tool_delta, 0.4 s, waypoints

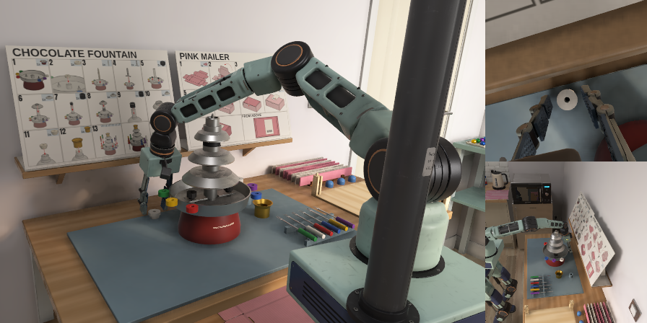R -231 468 1064, -17 96 24, 82 0 58, 52. Base. Camera 1358, 1 29 96, 100 -5 0

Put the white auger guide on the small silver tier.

R500500505499500500500
